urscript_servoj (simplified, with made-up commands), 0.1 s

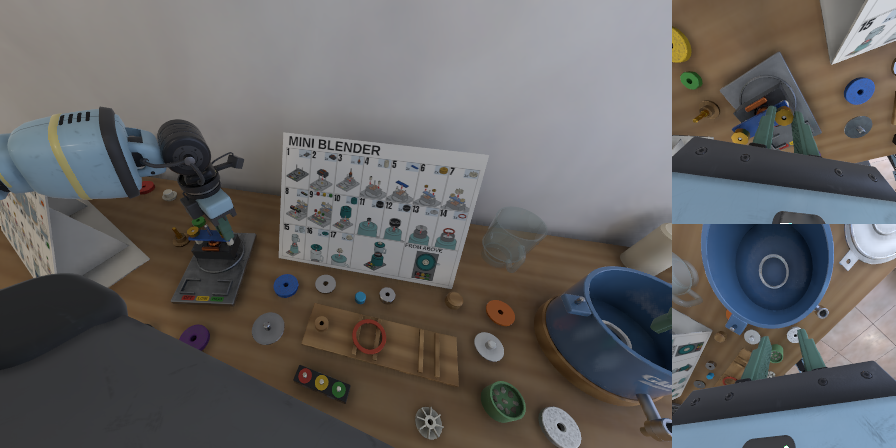R joints 124 65 -90 112 -86 93 77, 463 -336 215, 0 1 -100, -50 -87 -1, 38. L joints 119 72 -103 109 -93 79 -167, 453 403 110, 0 0 -100, -40 -92 0, 24. Torso joints 392. Base. Head 22 48. Camera 193 29 554, 62 25 -74, 37 -93 0
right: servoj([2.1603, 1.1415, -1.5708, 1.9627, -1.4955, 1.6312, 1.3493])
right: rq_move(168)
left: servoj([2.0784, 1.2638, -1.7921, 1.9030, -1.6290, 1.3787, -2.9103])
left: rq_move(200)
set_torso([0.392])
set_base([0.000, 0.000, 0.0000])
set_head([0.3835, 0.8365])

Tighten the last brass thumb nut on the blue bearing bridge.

right: servoj([2.1604, 1.1419, -1.5708, 1.9639, -1.4956, 1.6311, 1.3501])
left: servoj([2.0795, 1.2665, -1.7905, 1.9035, -1.6277, 1.3813, -2.9134])
left: rq_move(216)
set_base([0.000, 0.000, 0.0001])
